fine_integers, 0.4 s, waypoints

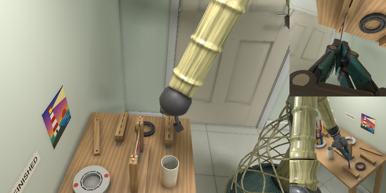R 615 -231 150, -33 -62 -71, 89 -46 0, 3. Base. Camera 952 330 691, -30 -74 -60, -93 38 0
61528,-23074,15014,22202,13448,-9072,272,0,0,0

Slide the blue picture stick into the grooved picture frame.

61570,-23097,15637,22202,13456,-9063,0,-3,0,-3
